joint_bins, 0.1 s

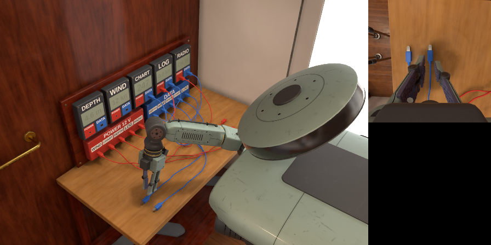R joints 73 83 -76 122 101 -95 -43, 618 -38 863, -1 24 -97, 100 5 0, 20. Torso joints 621. Base. Camera -33 561 1832, 50 -62 -61, -78 -63 0

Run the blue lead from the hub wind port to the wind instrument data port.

128 128 128 128 128 128 128 43 128 128 129 128
